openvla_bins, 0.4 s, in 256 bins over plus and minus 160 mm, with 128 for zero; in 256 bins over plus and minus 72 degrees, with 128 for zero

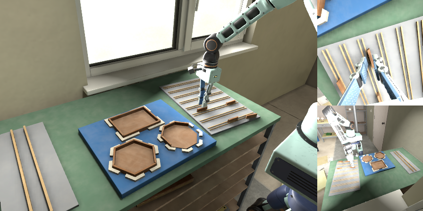R 209 -19 1054, -5 83 55, -46 -51 73, 17. Base. Camera 620, 4 -83 -55

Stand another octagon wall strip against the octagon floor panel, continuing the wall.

130 128 131 128 127 128 31 128 128 128
